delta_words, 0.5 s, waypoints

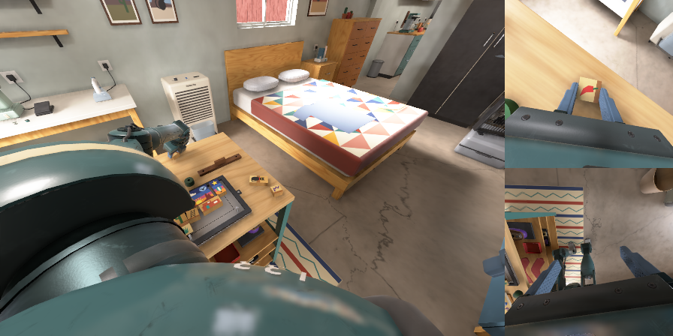R 375 252 33, 0 100 0, 77 0 -64, 110. L -402 543 674, -49 83 27, 48 0 87, 39. Base. Head 39 44. Camera 571, 0 69 72, 100 0 0

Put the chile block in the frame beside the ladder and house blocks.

R right 0 L up 17 tipaway 0 close 9
